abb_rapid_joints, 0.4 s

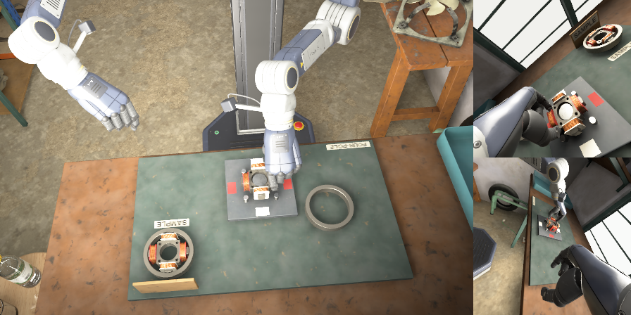R joints 95 62 -91 95 95 -74 -65, 380 -350 958, 0 0 -100, 50 87 0, 27, tips 15 18 124, 14 76 125, 6 44 74, -10 40 66, -22 40 59. L joints -28 20 -10 80 -20 -70 39, 503 -20 864, 1 1 -100, -100 0 -1, 16, tips 14 -26 124, 14 -69 125, 7 -45 63, -10 -43 56, -22 -42 51. Torso joints 669. Camera 923 -97 1644, -53 0 -85, 7 100 -4
T_ROB_R: MoveAbsJ [95.4,61.8,-91.0,95.3,95.1,-74.1,-64.8], vmax, fine, tool0;
T_ROB_R: g_MoveTo 27.1;
T_ROB_R: Set_thumb [14.8,18.0,124.2];
T_ROB_R: Set_index [14.5,76.4,124.8];
T_ROB_R: Set_middle [6.5,43.8,73.7];
T_ROB_R: Set_ring [-9.9,40.0,65.9];
T_ROB_R: Set_little [-21.8,39.5,59.0];
T_ROB_L: MoveAbsJ [-27.7,19.9,-9.9,80.2,-20.0,-70.3,39.3], vmax, fine, tool0;
T_ROB_L: g_MoveTo 15.9;
T_ROB_L: Set_thumb [13.5,-25.9,124.2];
T_ROB_L: Set_index [14.5,-68.9,125.1];
T_ROB_L: Set_middle [6.6,-44.7,62.5];
T_ROB_L: Set_ring [-10.4,-42.6,55.8];
T_ROB_L: Set_little [-21.9,-41.6,51.1];
Set_torso [669.0];

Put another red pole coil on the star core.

T_ROB_R: g_MoveTo 26.9;
T_ROB_R: Set_thumb [14.9,17.8,124.2];
T_ROB_R: Set_index [14.4,76.1,124.8];
T_ROB_R: Set_middle [6.5,43.9,73.8];
T_ROB_R: Set_ring [-9.9,40.0,66.0];
T_ROB_R: Set_little [-21.7,39.6,59.1];
T_ROB_L: MoveAbsJ [-27.8,20.0,-10.0,79.9,-20.1,-70.3,39.5], vmax, fine, tool0;
T_ROB_L: g_MoveTo 22.6;
T_ROB_L: Set_thumb [13.2,-20.9,124.4];
T_ROB_L: Set_index [14.3,-74.3,125.4];
T_ROB_L: Set_middle [6.6,-44.7,62.4];
T_ROB_L: Set_ring [-10.7,-42.8,55.4];
T_ROB_L: Set_little [-21.2,-40.7,52.0];
